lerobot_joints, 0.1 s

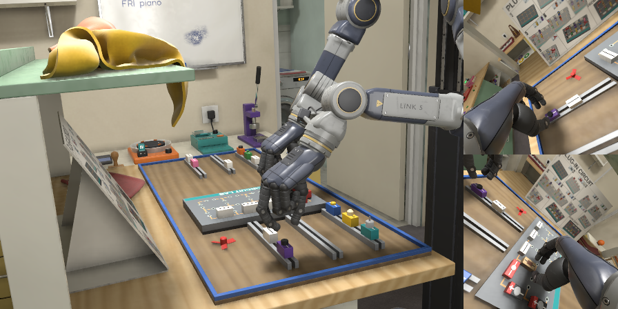R joints 11 30 -73 95 -6 -86 62, 445 29 76, 3 -3 -100, 100 4 3, 21, tips 16 28 124, 24 65 125, 7 64 125, -10 43 56, -22 42 51. L joints 62 41 -74 89 29 -64 17, 550 283 89, 0 0 -100, -100 0 0, 25, tips 15 -27 124, 23 -67 125, 6 -67 125, -10 -40 66, -21 -39 59. Torso joints 639. Base. Camera 881 1039 424, -29 -92 -24, -95 32 -6
{"right_j1.pos": 10.7, "right_j2.pos": 30.3, "right_j3.pos": -73.4, "right_j4.pos": 94.6, "right_j5.pos": -5.8, "right_j6.pos": -86.0, "right_j7.pos": 61.9, "right_grip.pos": 22, "right_thumb_x.pos": 15.7, "right_thumb_y.pos": 28.1, "right_thumb_z.pos": 123.7, "right_index_x.pos": 24.2, "right_index_y.pos": 64.9, "right_index_z.pos": 124.9, "right_middle_x.pos": 6.9, "right_middle_y.pos": 64.2, "right_middle_z.pos": 124.9, "right_ring_x.pos": -10.3, "right_ring_y.pos": 42.8, "right_ring_z.pos": 55.5, "right_little_x.pos": -22.0, "right_little_y.pos": 42.0, "right_little_z.pos": 50.9, "left_j1.pos": 61.6, "left_j2.pos": 40.9, "left_j3.pos": -74.1, "left_j4.pos": 89.1, "left_j5.pos": 29.4, "left_j6.pos": -63.8, "left_j7.pos": 16.9, "left_grip.pos": 26, "left_thumb_x.pos": 15.0, "left_thumb_y.pos": -26.9, "left_thumb_z.pos": 124.0, "left_index_x.pos": 23.5, "left_index_y.pos": -66.8, "left_index_z.pos": 125.3, "left_middle_x.pos": 6.1, "left_middle_y.pos": -66.9, "left_middle_z.pos": 124.9, "left_ring_x.pos": -10.0, "left_ring_y.pos": -40.2, "left_ring_z.pos": 66.3, "left_little_x.pos": -21.0, "left_little_y.pos": -39.3, "left_little_z.pos": 59.4, "t1.pos": 638.7, "forward.pos": 0.0, "left.pos": 0.0, "turn_left.pos": 0.0}

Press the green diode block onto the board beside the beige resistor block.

{"right_j1.pos": 26.0, "right_j2.pos": 24.5, "right_j3.pos": -78.8, "right_j4.pos": 103.6, "right_j5.pos": -7.5, "right_j6.pos": -86.0, "right_j7.pos": 53.1, "right_grip.pos": 25, "right_thumb_x.pos": 15.7, "right_thumb_y.pos": 27.1, "right_thumb_z.pos": 123.7, "right_index_x.pos": 24.1, "right_index_y.pos": 66.3, "right_index_z.pos": 124.7, "right_middle_x.pos": 6.8, "right_middle_y.pos": 66.6, "right_middle_z.pos": 124.9, "right_ring_x.pos": -10.3, "right_ring_y.pos": 40.8, "right_ring_z.pos": 61.5, "right_little_x.pos": -21.0, "right_little_y.pos": 40.0, "right_little_z.pos": 55.9, "left_j1.pos": 61.6, "left_j2.pos": 40.8, "left_j3.pos": -74.1, "left_j4.pos": 89.1, "left_j5.pos": 29.3, "left_j6.pos": -63.8, "left_j7.pos": 16.9, "left_grip.pos": 26, "left_thumb_x.pos": 15.1, "left_thumb_y.pos": -26.7, "left_thumb_z.pos": 124.1, "left_index_x.pos": 23.5, "left_index_y.pos": -66.9, "left_index_z.pos": 125.3, "left_middle_x.pos": 6.1, "left_middle_y.pos": -66.1, "left_middle_z.pos": 124.8, "left_ring_x.pos": -10.0, "left_ring_y.pos": -40.2, "left_ring_z.pos": 66.3, "left_little_x.pos": -20.7, "left_little_y.pos": -39.3, "left_little_z.pos": 59.5, "t1.pos": 638.7, "forward.pos": 0.0, "left.pos": 0.0, "turn_left.pos": 0.0}
